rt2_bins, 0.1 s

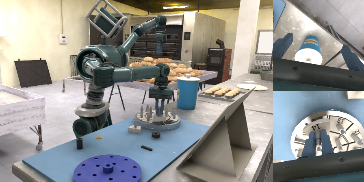R 430 -278 100, 0 0 -100, -100 -7 0, 13. L 356 217 375, 0 0 -100, 0 100 0, 110. Base. Camera 540 -1359 436, -20 96 -21, 98 21 3

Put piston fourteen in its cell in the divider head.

0 128 128 127 128 128 128 254 128 128 128 128 128 128 0 128 128 128
